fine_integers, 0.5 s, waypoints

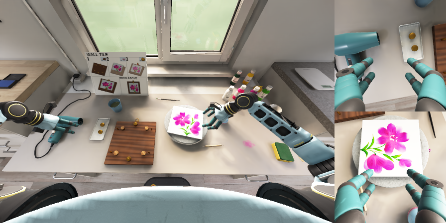R 447 -226 106, 10 46 -88, 98 -21 0, 69, tips 19 -43 131, 19 42 131, -19 43 131, -19 -43 131. L 392 528 127, 22 -7 -97, -20 -98 2, 70, tips 19 43 131, 19 -43 131, -19 -43 131, -19 43 131. Base. Head 0 55. Camera 125 1 653, 57 0 -82, 0 -100 0
44735,-22613,10596,-21664,-17466,-5409,6907,1860,-4286,13123,1857,4241,13133,-1857,4266,13122,-1857,-4267,13100,39156,52794,12697,30621,-3023,3483,6985,1885,4283,13082,1857,-4323,13096,-1857,-4254,13100,-1857,4269,13076,0,0,0,-11,9599

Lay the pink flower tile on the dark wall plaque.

44759,-22439,10410,-21691,-17476,-5446,6942,1860,-4344,13103,1857,4275,13132,-1857,4270,13088,-1857,-4312,13078,43426,32138,13261,26570,-11875,4167,7020,1883,4303,13082,1857,-4347,13049,-1857,-4293,13098,-1857,4296,13057,-17,8,2,13,9587
